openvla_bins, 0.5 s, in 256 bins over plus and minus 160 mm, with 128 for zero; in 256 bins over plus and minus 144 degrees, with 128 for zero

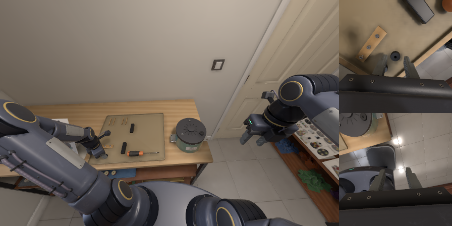R 295 103 408, 0 68 74, 99 8 -7, 48. L -410 256 706, 0 68 74, 65 56 -51, 39. Base. Camera 1592, 0 -68 -74

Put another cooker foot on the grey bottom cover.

128 128 128 128 128 128 110 130 129 128 128 128 128 91 128 128 128
